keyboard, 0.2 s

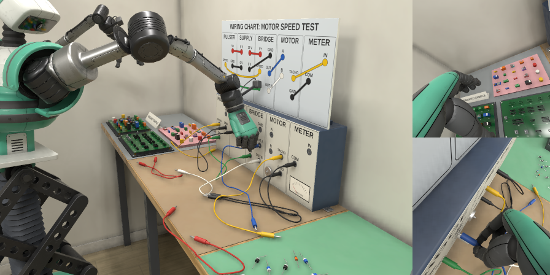R 136 391 1099, 5 91 41, 46 34 -82, 0, tips 15 39 124, 16 55 125, 7 44 68, -10 40 60, -21 39 55. L -321 157 1489, 0 100 0, -70 0 -71, 96, tips 15 12 123, 21 -106 124, 4 -106 125, -13 -107 122, -28 -104 102. Base. Camera 510, 0 31 95, 100 1 0

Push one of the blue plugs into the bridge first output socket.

R> d4 w3 thumb 0 6 -3 index 2 -6 -4 middle 1 0 -1 ring 0 1 -1 little -1 0 -1
